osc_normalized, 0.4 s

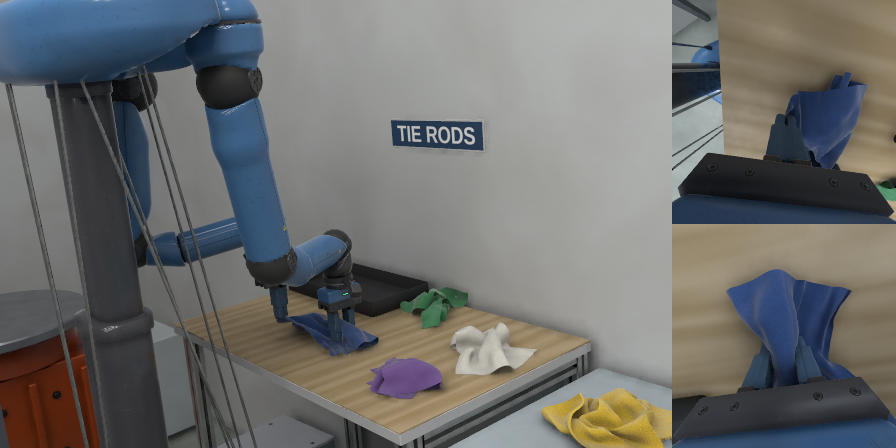R 421 -17 878, -1 1 -100, -100 1 1, 31. L 321 92 942, 0 0 -100, 100 -1 0, 2. Base. Camera -632 -1452 1544, 58 78 -22, 79 -61 -9

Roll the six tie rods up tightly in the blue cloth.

[0.000, 0.000, 0.000, 0.000, 0.000, 0.000, 0.45, -0.039, -0.007, -0.049, 0.000, 0.000, 0.000, 0.93, 0.000, 0.000, 0.000]
